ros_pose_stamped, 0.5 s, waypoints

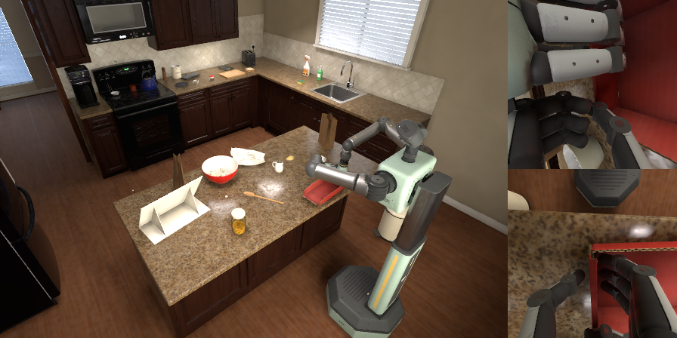R 480 -109 956, -1 -1 -100, -9 100 -1, 20, tips 0 -20 144, 23 18 147, 0 18 146, -23 19 146. L 561 -101 982, -11 -71 -70, 14 69 -71, 0, tips 0 -8 142, 23 -11 108, 0 -11 108, -23 -11 108. Base. Camera -435 1450 2303, 63 -51 -59, -63 -78 0
right_pose: {position: {x: 0.4800, y: -0.1094, z: 0.9565}, orientation: {x: 0.047, y: -0.999, z: 0.003, w: 0.004}}
right_gripper: {position: 0.0204}
right_thumb: {thumb_x: 0.0000, thumb_y: -0.0199, thumb_z: 0.1445}
right_index: {index_x: 0.0230, index_y: 0.0179, index_z: 0.1465}
right_middle: {middle_x: 0.0000, middle_y: 0.0182, middle_z: 0.1465}
right_ring: {ring_x: -0.0230, ring_y: 0.0187, ring_z: 0.1463}
left_pose: {position: {x: 0.5608, y: -0.1015, z: 0.9819}, orientation: {x: -0.087, y: -0.918, z: 0.386, w: 0.023}}
left_gripper: {position: 0.0000}
left_thumb: {thumb_x: 0.0000, thumb_y: -0.0078, thumb_z: 0.1424}
left_index: {index_x: 0.0230, index_y: -0.0108, index_z: 0.1085}
left_middle: {middle_x: 0.0000, middle_y: -0.0112, middle_z: 0.1085}
left_ring: {ring_x: -0.0230, ring_y: -0.0110, ring_z: 0.1081}
base: {forward: 0.0000, left: 0.0000, turn_left: 0.000}

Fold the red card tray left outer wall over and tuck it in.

right_pose: {position: {x: 0.4814, y: -0.1093, z: 0.9356}, orientation: {x: 0.047, y: -0.999, z: 0.003, w: -0.002}}
right_gripper: {position: 0.0198}
right_thumb: {thumb_x: 0.0000, thumb_y: -0.0203, thumb_z: 0.1445}
right_index: {index_x: 0.0230, index_y: 0.0178, index_z: 0.1466}
right_middle: {middle_x: 0.0000, middle_y: 0.0179, middle_z: 0.1464}
right_ring: {ring_x: -0.0230, ring_y: 0.0188, ring_z: 0.1462}
left_pose: {position: {x: 0.5556, y: -0.0971, z: 0.9594}, orientation: {x: -0.080, y: -0.924, z: 0.373, w: 0.031}}
left_gripper: {position: 0.0255}
left_thumb: {thumb_x: 0.0000, thumb_y: 0.0320, thumb_z: 0.1540}
left_index: {index_x: 0.0230, index_y: -0.0106, index_z: 0.1087}
left_middle: {middle_x: 0.0000, middle_y: -0.0117, middle_z: 0.1083}
left_ring: {ring_x: -0.0230, ring_y: -0.0108, ring_z: 0.1079}
base: {forward: -0.0001, left: 0.0000, turn_left: 0.000}
